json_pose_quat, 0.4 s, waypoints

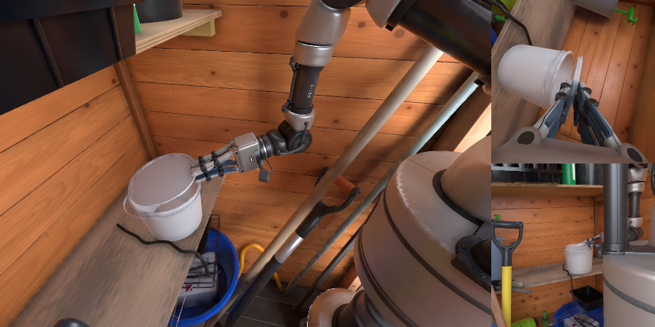R 458 366 185, 29 93 -22, 6 21 98, 9. Camera 56 496 551, 64 -42 -65, -56 -83 0
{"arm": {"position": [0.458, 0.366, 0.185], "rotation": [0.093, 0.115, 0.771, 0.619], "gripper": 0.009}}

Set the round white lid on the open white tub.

{"arm": {"position": [0.460, 0.371, 0.177], "rotation": [0.092, 0.117, 0.777, 0.612], "gripper": 0.000}}
